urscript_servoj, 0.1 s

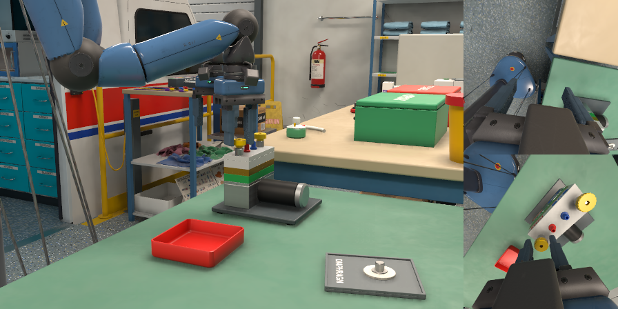R joints -17 11 98 0 -109 -94, 480 -95 160, 0 0 -100, 93 36 0, 36. L joints -2 2 107 0 -109 60, 444 200 152, 0 0 -100, 85 -53 0, 94. Torso joints 801. Base. Camera 386 -1166 347, 7 98 -20, 100 -7 0
servoj([-0.2920, 0.1901, 1.7091, 0.0005, -1.8972, -1.6453]) # right
rq_move(159) # right
servoj([-0.0420, 0.0418, 1.8690, -0.0008, -1.9076, 1.0526]) # left
rq_move(0) # left
set_torso([0.801])
set_base([0.000, 0.000, 0.0000])

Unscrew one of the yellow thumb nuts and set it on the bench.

servoj([-0.2924, 0.1911, 1.7084, -0.0005, -1.8976, -1.1702]) # right
